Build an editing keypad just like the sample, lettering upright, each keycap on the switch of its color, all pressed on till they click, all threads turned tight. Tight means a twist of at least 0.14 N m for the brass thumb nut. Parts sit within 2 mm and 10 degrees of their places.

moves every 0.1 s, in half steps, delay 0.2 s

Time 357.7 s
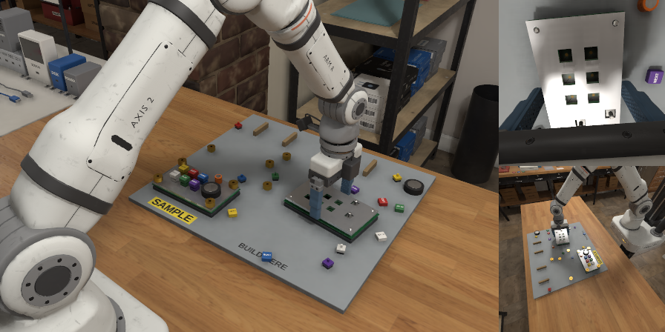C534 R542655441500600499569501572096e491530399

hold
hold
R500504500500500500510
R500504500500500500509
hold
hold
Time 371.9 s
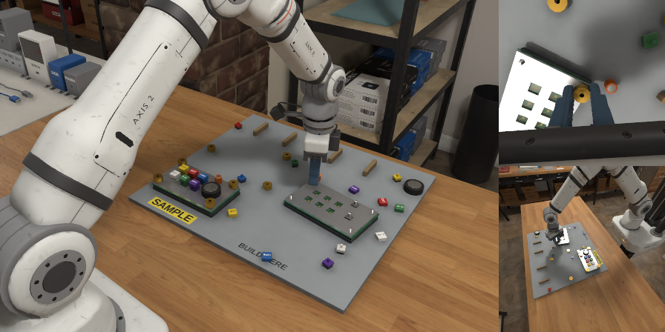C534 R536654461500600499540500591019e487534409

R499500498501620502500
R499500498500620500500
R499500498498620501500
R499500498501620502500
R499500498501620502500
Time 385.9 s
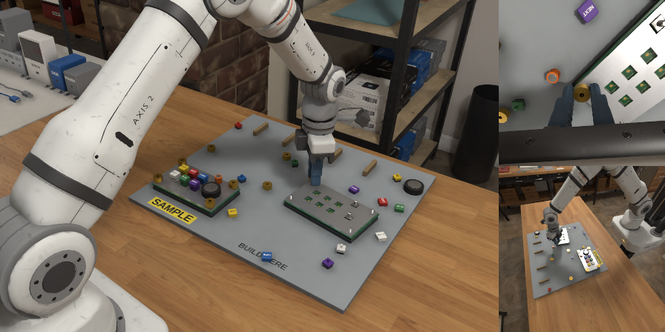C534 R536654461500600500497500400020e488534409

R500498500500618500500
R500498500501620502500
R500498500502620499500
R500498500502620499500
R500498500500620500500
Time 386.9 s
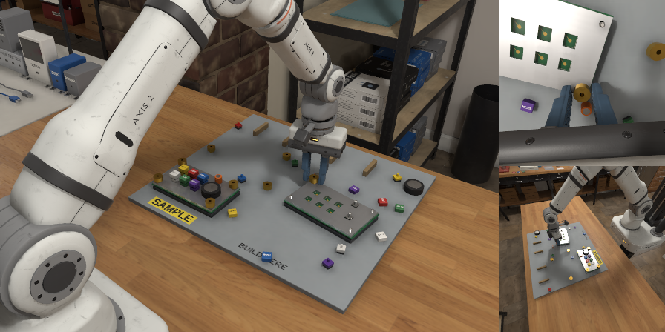C534 R536654461501600500410501544029e487534409

hold
hold
R500486500
R500472503500494500506
R494468519500464500500
R485474538500428500500
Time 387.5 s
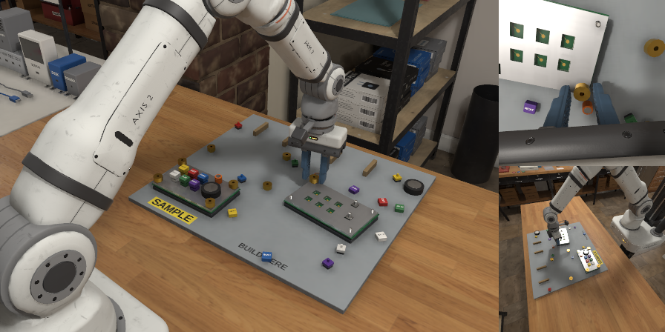C534 R536652461501600499411501545027e487534409

R480486551500404500500
R476496553500394500500
R476500553500392500500
R477500555500392500500
R477500555500392500500
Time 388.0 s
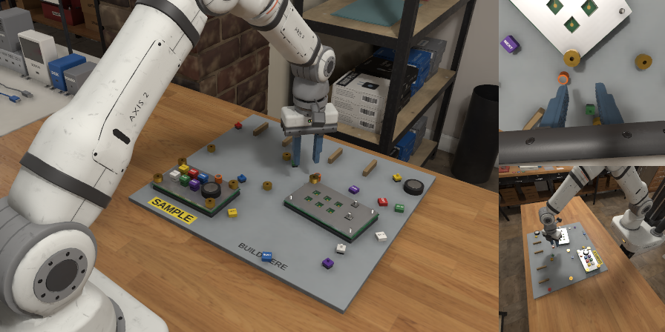C534 R531648471501600500403501476033e484534412

R477502555500392500500
R477500555500392500500
R478504552500396500500
R481516545500410500500
R485530535500430500500
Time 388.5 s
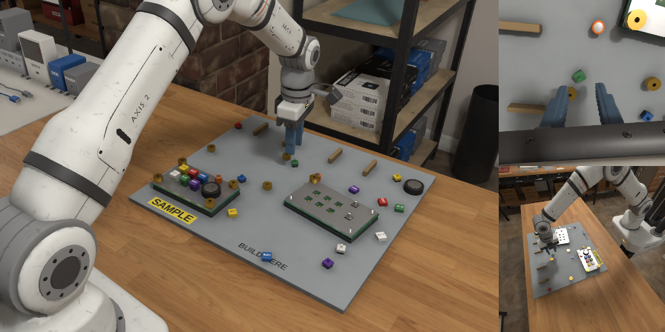C534 R526648486500600500464500407033e481540419

R492524520500460500500
hold
R499498498503498500500
hold
R500500500500500500500
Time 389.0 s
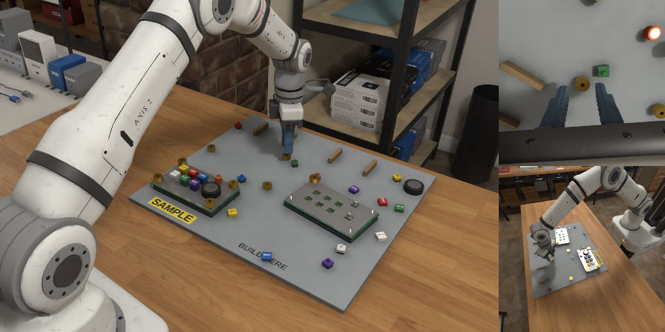C534 R523652492500600500505500400033e481546425

hold
hold
R502516499
R502532499500498500500
R502534499
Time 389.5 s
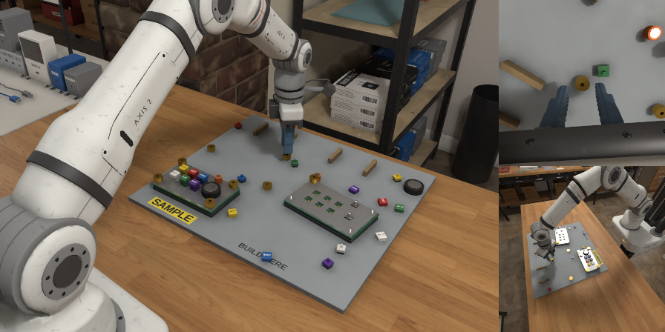C534 R523652492500600501506501400033e481545424

R500522500
R499512498
R499516498
R500516500500500500477
hold
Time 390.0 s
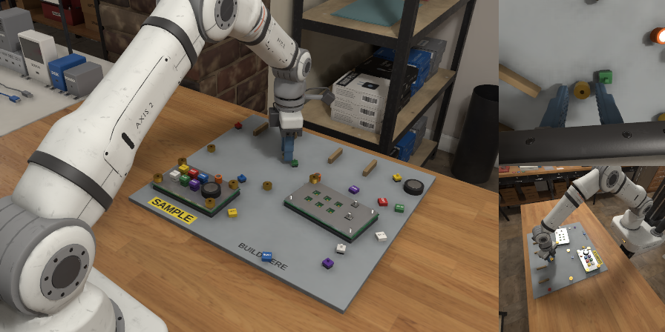C534 R523657492500600501506501400033e481548426

hold
hold
hold
hold
hold
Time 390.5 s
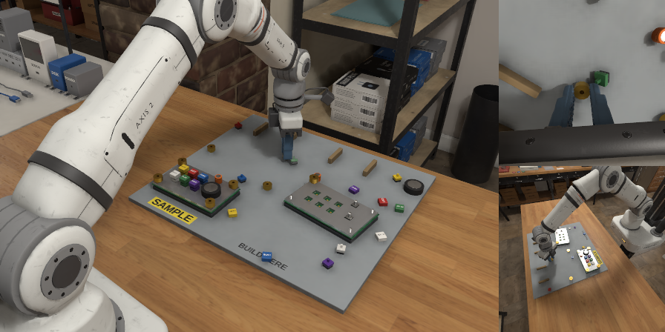C534 R523658492501600501506501400019e481548426

hold
R500514497500500503514
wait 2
R499514496500500500500
R501516494
hold
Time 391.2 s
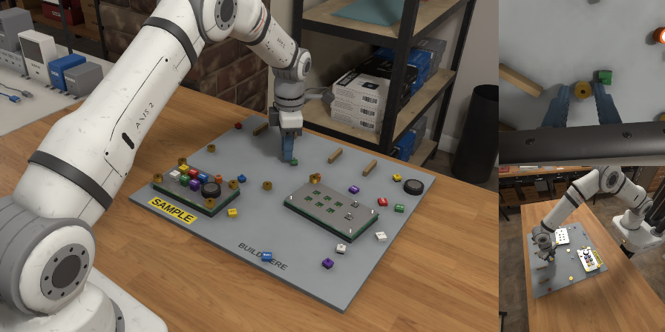C534 R523657492500600500506500400033e481548426

hold
hold
R500488500
R500466500
R500462500
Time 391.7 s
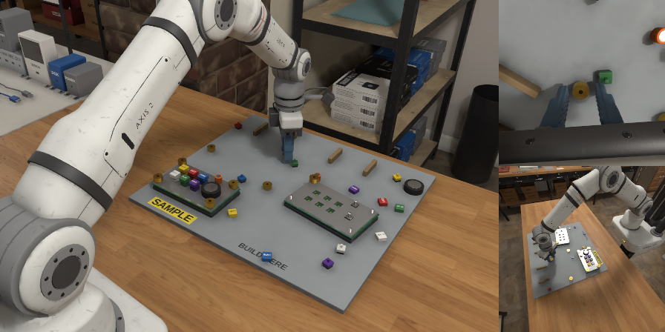C534 R523657492500600500506500400032e481548426

hold
hold
hold
hold
hold
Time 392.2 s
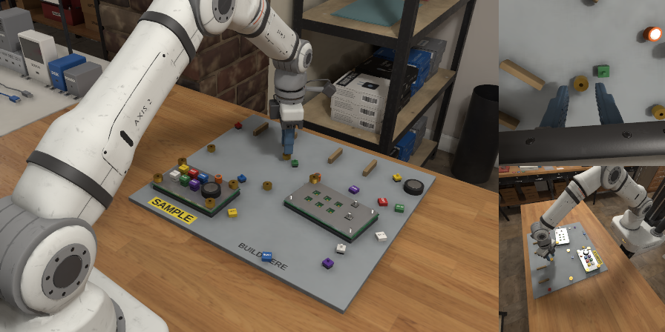C534 R523653492500600501506501400033e481545424

R500498500
hold
hold
hold
R500500500500468500500
R500500500500436500500
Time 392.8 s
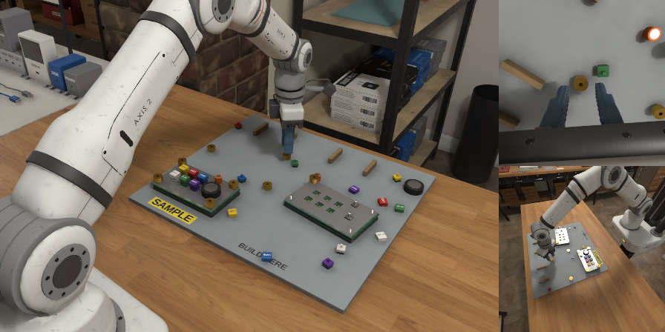C534 R523652492500600501506501400033e481545424

R499500498500426500500
R499500498499434498500
R500500500499460498500
R500500500500484500500
hold
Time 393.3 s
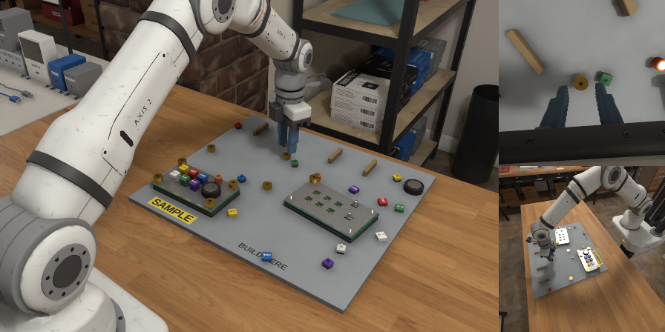C534 R523652492499600500550501413033e481545424

hold
R501502502500516500500
R500508503500528500500
R501518502500522500500
R500526500
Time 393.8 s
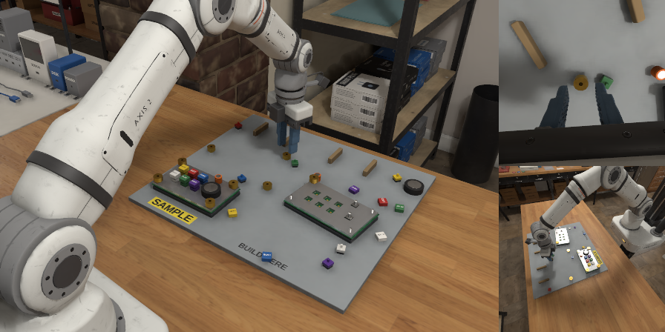C534 R523652492499600500553501415033e481546424

R500526500
R500522500
R500514500
R499514498
R499514498500500500477
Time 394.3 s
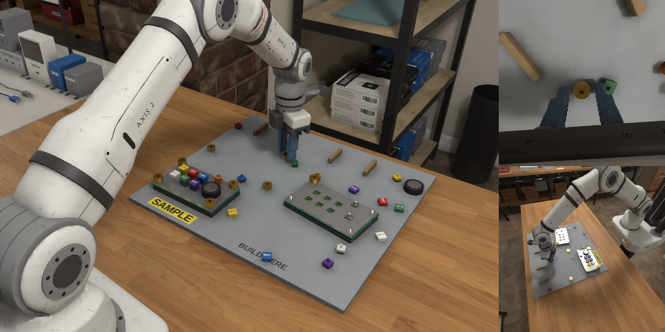C534 R524657492500600501544501410032e482548426

hold
hold
hold
R500510497
hold
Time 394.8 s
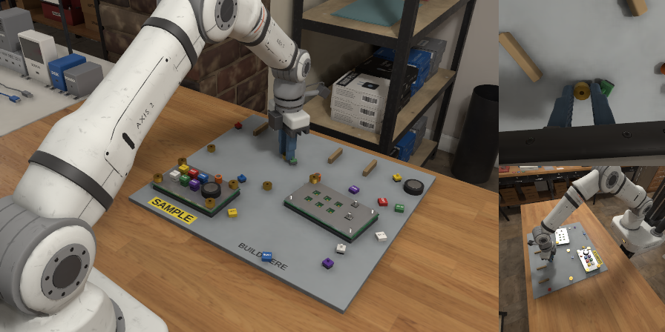C534 R523658492500600501544500410020e481549426

hold
hold
R500510497498500501513
hold
hold
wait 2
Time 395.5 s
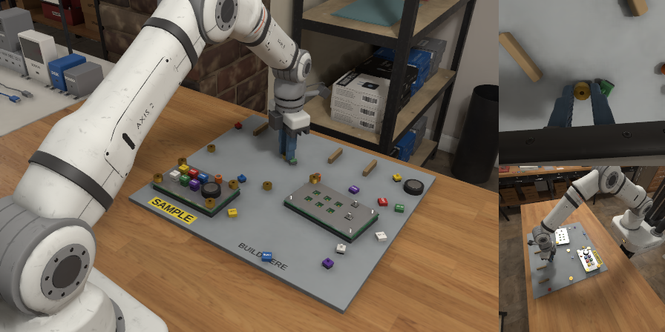C534 R523658493500600501544501410024e482549426

hold
hold
hold
R499486498
R499464498
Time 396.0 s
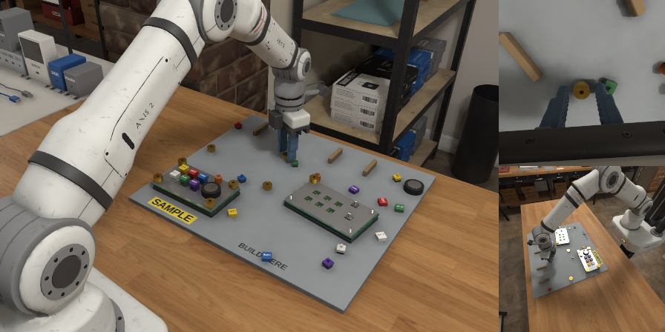C534 R524657492500600500544500410032e481549426

R500462500
hold
hold
hold
hold
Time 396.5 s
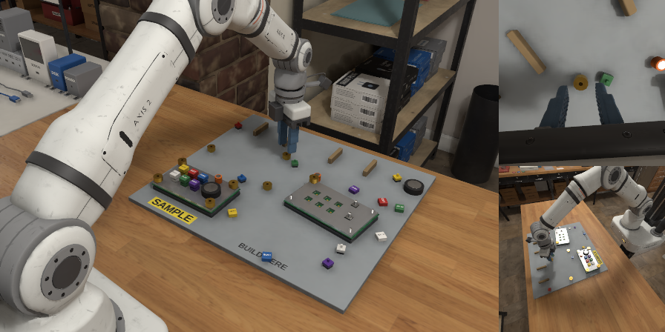C534 R523652492500600500544500410033e481546425

hold
R500500500500468500500
R500500500500436500500
R500500500500426500500
R500500500500436500500
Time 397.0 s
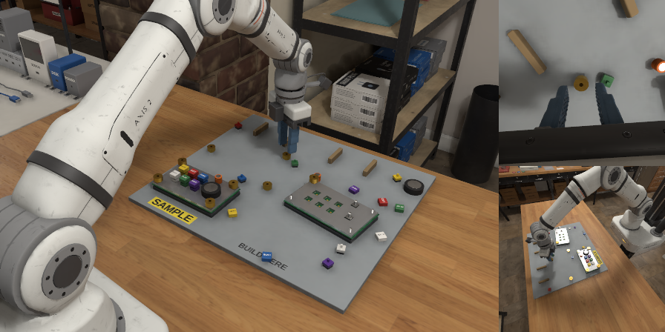C534 R523652492500600500557500418033e481546425

R500500500500460500500
hold
hold
R499500498500500500500
hold
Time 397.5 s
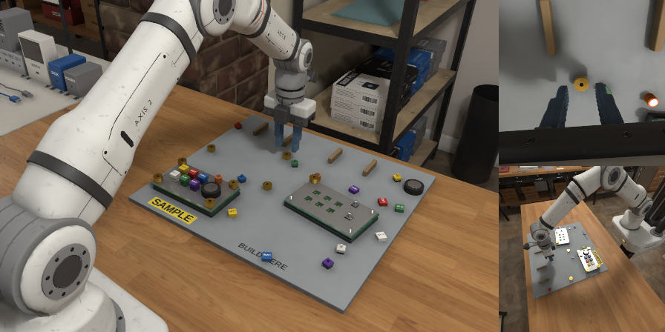C534 R523652492499600500583501444033e481546425

R500498500
R500502500
R500516500
R498530501
R500532503
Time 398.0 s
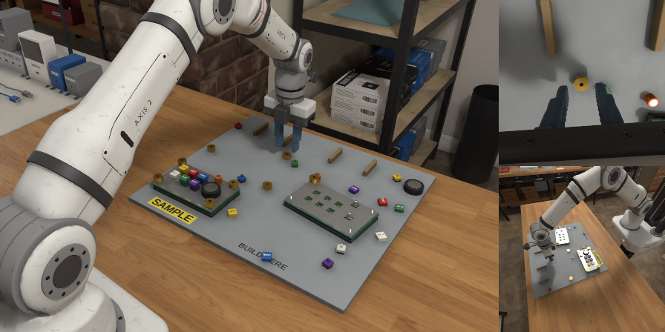C534 R523653492499600500583501445033e481546425

R501524502
R500514500
R499508498
hold
R500500500
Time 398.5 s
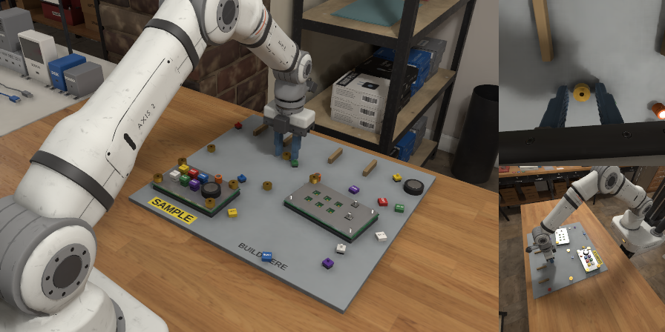C534 R523659492499600500583501444033e482549426

hold
R500500500500500500476
hold
hold
hold
hold
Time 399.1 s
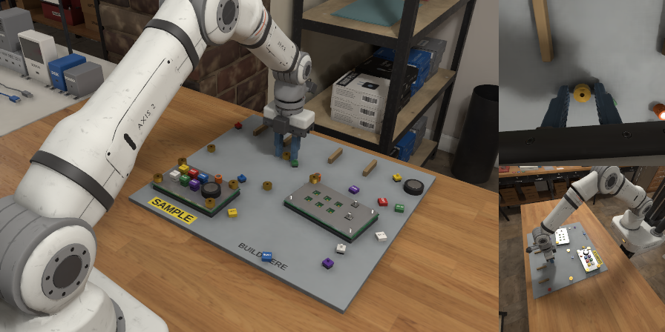C534 R523659492499600500583501444026e482550427

hold
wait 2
R500494500
R502482499500498500500
R508454490500488500500
R516430474500472500500
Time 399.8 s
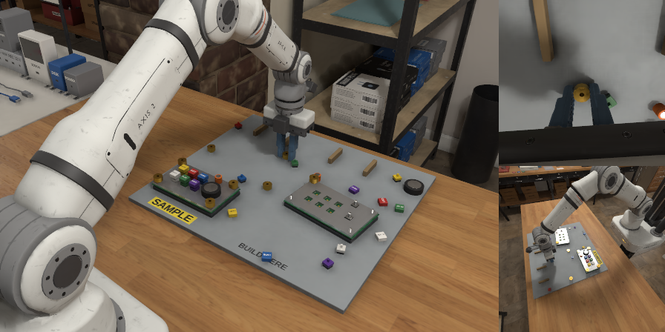C534 R523659492499600500583501445019e482550427

R532434451500442500500
R545456432500416500500
R554476420499402498500
R556484417499398498500
R556488417499396498500
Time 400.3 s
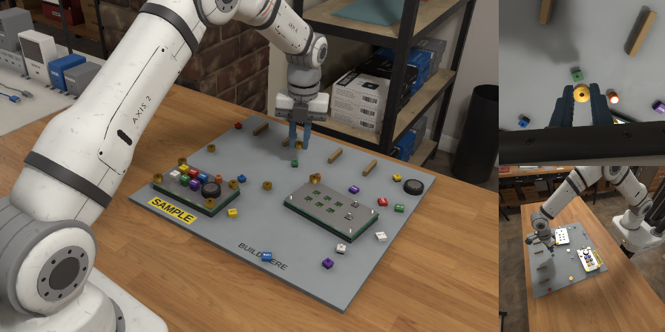C534 R531646481499600500599501488019e483540419

R557490418499396498500
R556492419499396498500
R555490418497396500500
R555490418498396501500
R555490418500398500500
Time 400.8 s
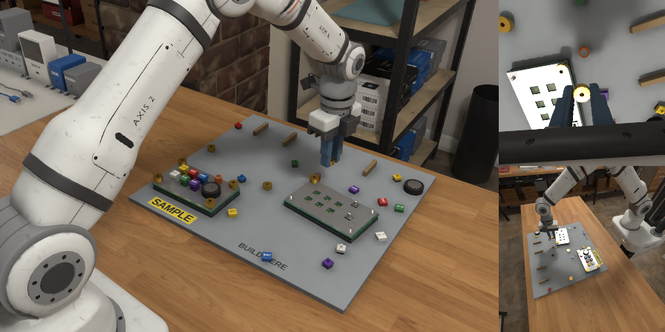C534 R545643460500600500570500571019e489533407

R556490419500398500500
R554490420499400498500
R544506435499416498500
R533518453499438498500
R516516474500466500500
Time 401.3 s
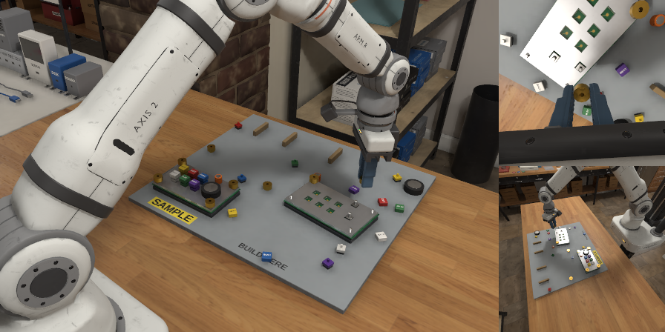C534 R560641438500600500483501599019e496530395

R508506490
hold
hold
hold
hold
R498520501
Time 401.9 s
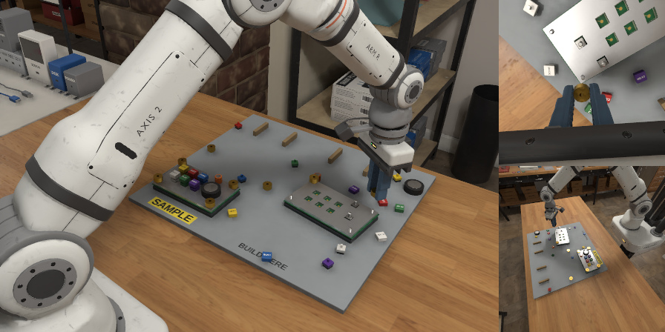C534 R562643435500600500468500595019e498531393

R498538501
R500540500
R500526500
R500516500
R500510500
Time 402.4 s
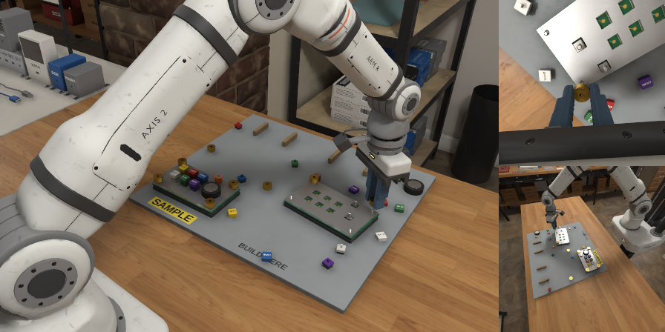C534 R562650435500600499468500595019e500534395

R500508500
R500508500
R500508500
R500508500
hold
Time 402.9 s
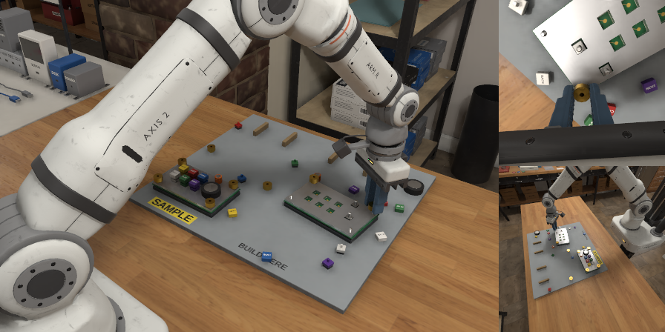C534 R562653435500600500468500595019e501536396

hold
R500500500500548500500
R500500500500598500500
R500500500500624500500
R500500500500624500500
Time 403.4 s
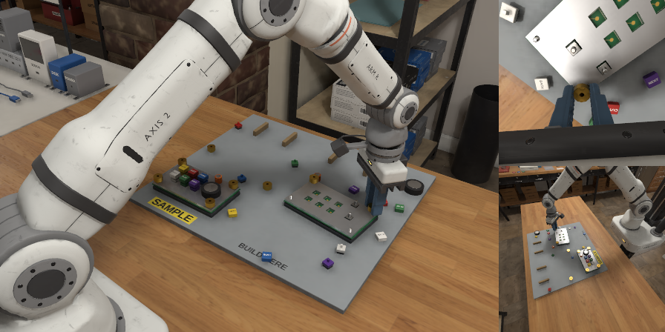C534 R562653435500600500490500599019e501536396

R500500500500624500500
R500500500500626500500
R500500500500626500500
R500500500500626500500
R500500500501624502500
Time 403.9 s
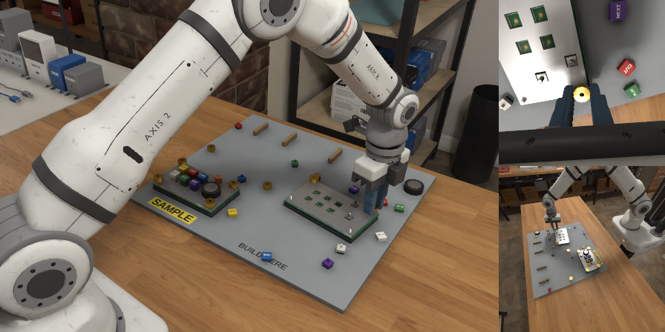C534 R562653435500600499584501554019e501536396

R500500500503624500500
R500500500502626499500
R500500500500626500500
R500500500501626502500
R501500502501626502500
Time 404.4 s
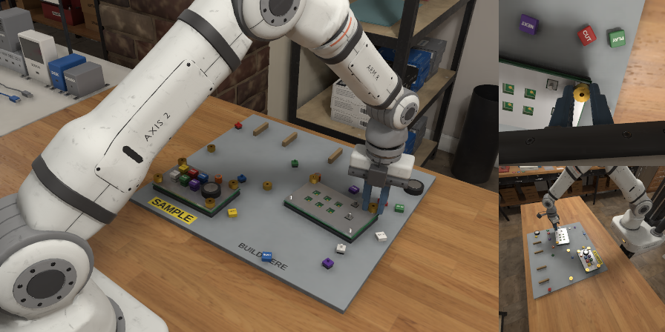C534 R562653435500600500586500449019e501536396

R501500502501624502500
R503500500502624499500
R503500500502626499500
R502500499502626499500
R502500499502626499500
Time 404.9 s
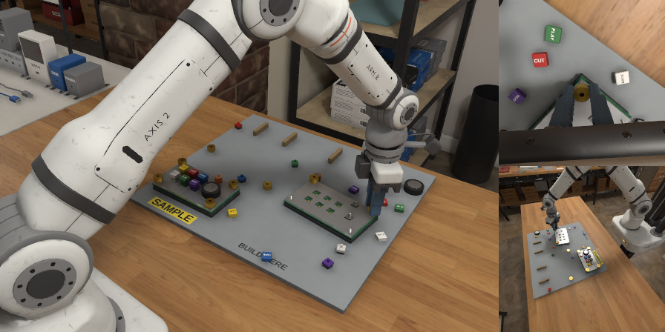C534 R562653435500600500482500402019e501536396

R502500499503624500500
R502500499503624500500
R502500499502626499500
R502500499500626500500
R502500499500626500500
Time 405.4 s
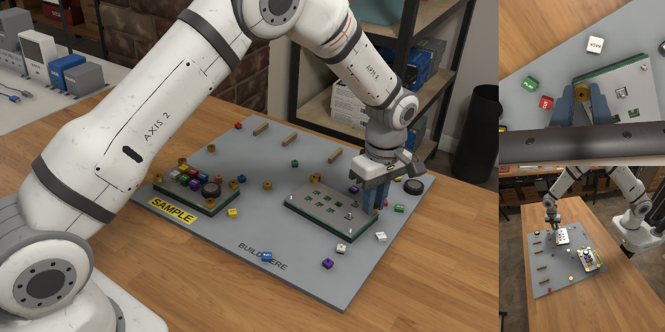C534 R562653435500600501408500462019e501536396

R502500499500626500500
R502500499500616500510
R502500499500576500508
hold
hold
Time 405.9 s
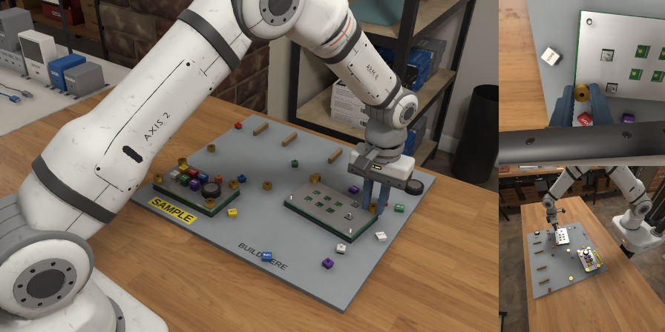C534 R562653435501600500421501562023e501536396

R497498500500492500500
R497498500500454500500
R500500500500410500500
R500500500500386500500
R500500500500380500500
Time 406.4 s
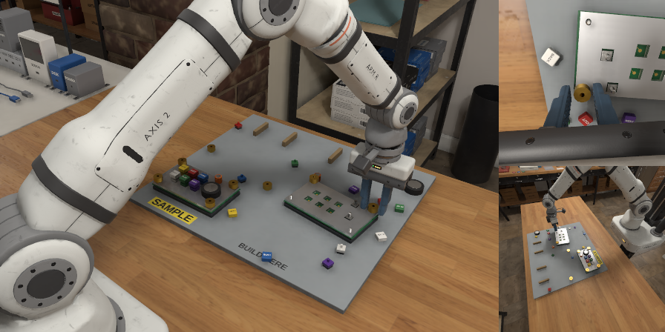C534 R562653435500600500413501549027e501536396

R500500500500380500500
R500500500500380500500
R500500500500380500500
R500498500499380498500
R499498498499382498500
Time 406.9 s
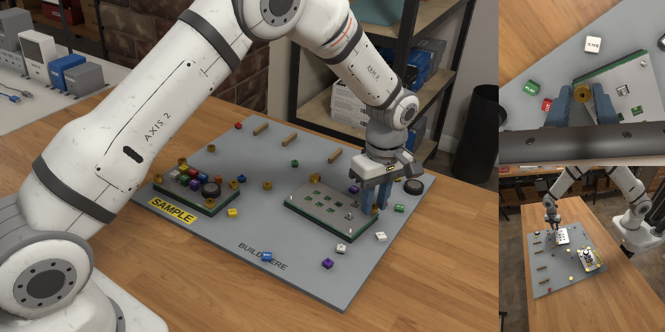C534 R562654435500600500414500449027e501536396

R500500500500382500500
R500500500500380500500
R500500500500380500500
R497500500500380500500
R499500498500382500500
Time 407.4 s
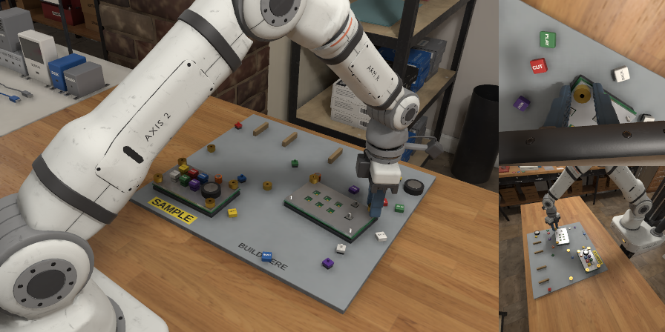C534 R562653435500600501503501400027e501536396

R500500500499382498500
R500498500499380498500
R500498500499380498500
R500500500500380500500
R500500500500380500500
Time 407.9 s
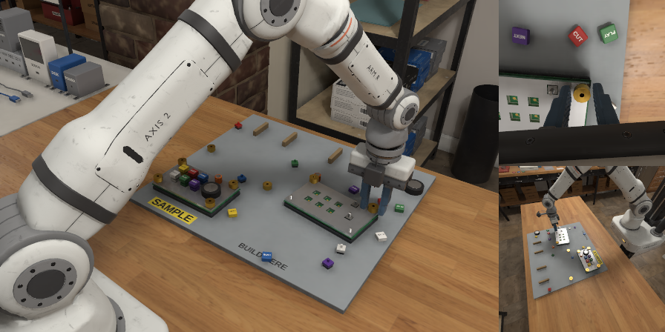C534 R562653435500600500593501463027e501536396

R500500500499380498500
R500498500499382498500
R499498498499382498500
R500500500500380500500
R500500500500380500500
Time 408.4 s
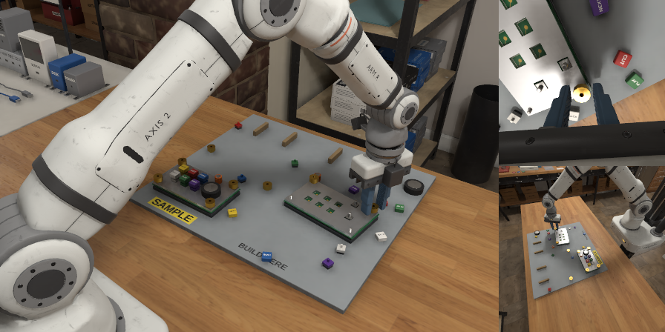C534 R562653435500600500584501554027e501536396

R500500500500380500500
R500500500499388498483
R500500500499428498500
R500500500500472500500
hold
